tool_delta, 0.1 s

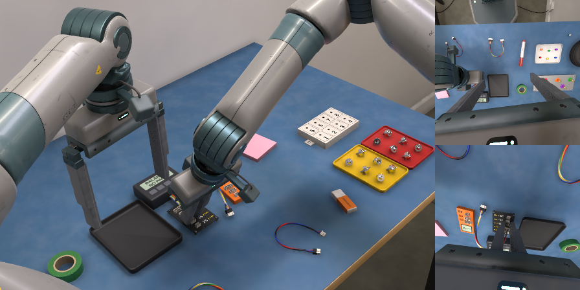R -96 762 786, -27 91 30, -74 0 -67, 14. L -168 562 631, 0 100 0, -66 0 -75, 128. Camera 791, -4 60 80, 100 6 0

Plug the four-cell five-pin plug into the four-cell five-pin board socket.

R502499503500500500486 L500500500500500500500
